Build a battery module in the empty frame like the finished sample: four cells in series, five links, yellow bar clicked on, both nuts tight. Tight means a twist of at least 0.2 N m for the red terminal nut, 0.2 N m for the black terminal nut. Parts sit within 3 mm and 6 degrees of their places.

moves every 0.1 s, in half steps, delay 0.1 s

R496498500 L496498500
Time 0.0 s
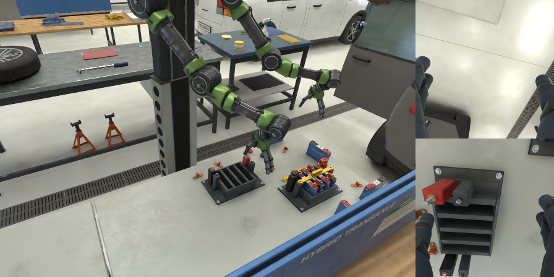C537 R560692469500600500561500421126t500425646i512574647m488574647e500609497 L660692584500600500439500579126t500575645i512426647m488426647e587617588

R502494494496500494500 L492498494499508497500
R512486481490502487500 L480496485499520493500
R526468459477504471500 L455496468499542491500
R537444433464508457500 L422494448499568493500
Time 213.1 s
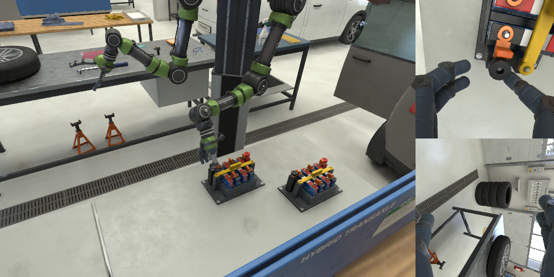C537 R356629545416547472455412485126t500425646i512574647m488574647e463636580 L503695467500600500554500416042t500533646i512474647m488474647e559629538

L509502556t500492499
L538500555t500490499
L549494549t500493499
L544486536
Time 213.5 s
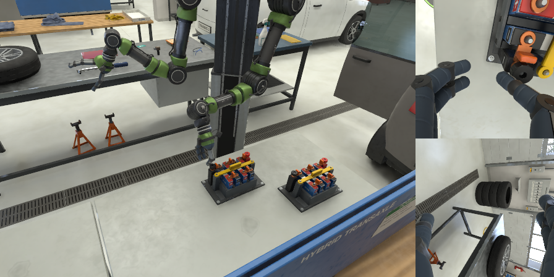C537 R356630545416547472455412485126t500425646i512574647m488574647e463636580 L505695475500600499554500416031t500522645i512474647m488474647e564632544

L531472515t500503500
L525466493t500504501
L527474455t500504501
L533492427
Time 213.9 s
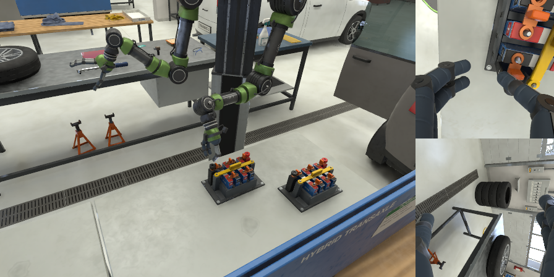C537 R357629545416547472455412485126t500425646i512574647m488574647e463636580 L510690475500600500554500416034t500525645i512474647m488474647e567633545

L521516435
L500534463t500501500
L478532486
L459518494
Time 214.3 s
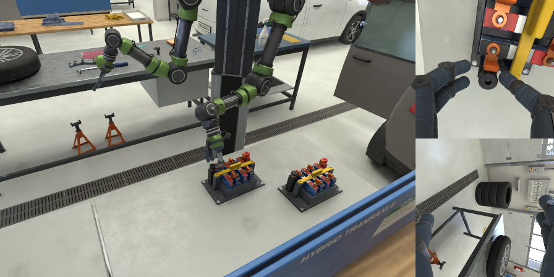C537 R356629545416547472455412485126t500425646i512574647m488574647e463636580 L511694466500600500554500416036t500527646i512474647m488474647e564631540

L451506503
L450500516
L464500535t500496499
L482500549t500494499
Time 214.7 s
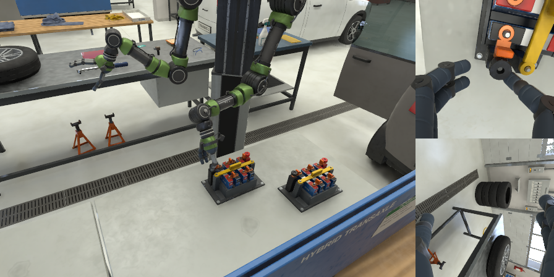C537 R356629545416547472455412485126t500425646i512574647m488574647e463636580 L503695467500600500554500416042t500533646i512474647m488474647e559629538

L511500557t500492499
L538500555t500491498
L549494549t500493498
L544486536
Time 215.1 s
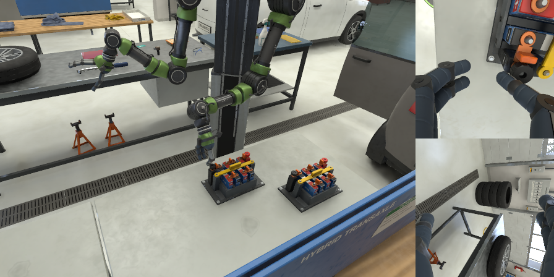C537 R356630545416547472455412485126t500425646i512574647m488574647e464636580 L505695475500600500554500416031t500522644i512474647m488474647e564632544

L531472515t500502501
L525464493t500504501
L527472455t500504501
L533488425
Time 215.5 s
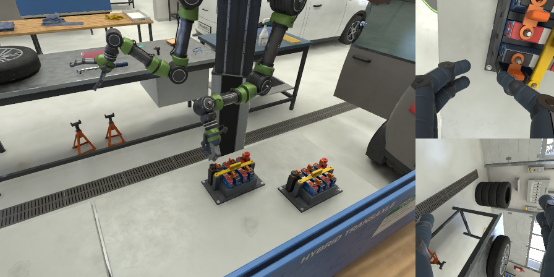C537 R357629545416547472455412485126t500425646i512574647m488574647e463636580 L510690475500600500554500416034t500525645i512474647m488474647e567633545

L531498431
Lt500501500
hold
hold
